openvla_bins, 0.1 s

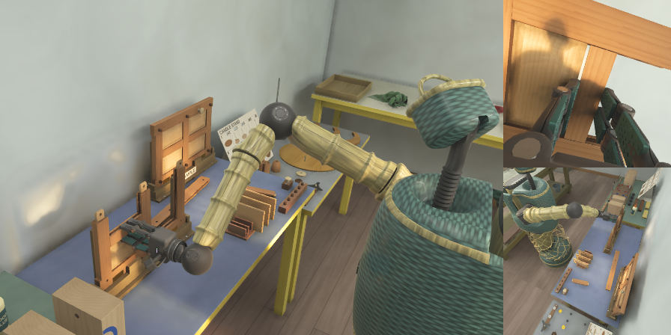R -354 187 1310, -89 -28 36, 8 -88 -46, 32. Base. Camera 995, 8 -88 -46

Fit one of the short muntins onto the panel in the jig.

128 129 129 128 128 128 43 128 128 128
